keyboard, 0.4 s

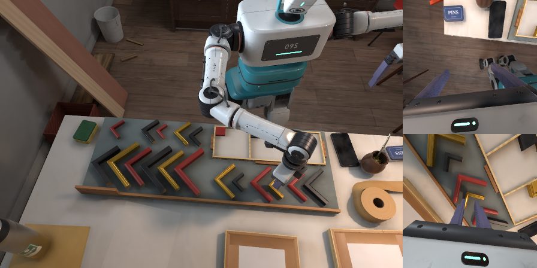R 268 893 353, 0 100 0, 68 0 73, 27. L 706 764 705, 0 100 0, -99 0 -17, 128. Base. Camera 975, -1 85 53, 100 1 0

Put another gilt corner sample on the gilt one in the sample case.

R> a5 f7 s9 e5
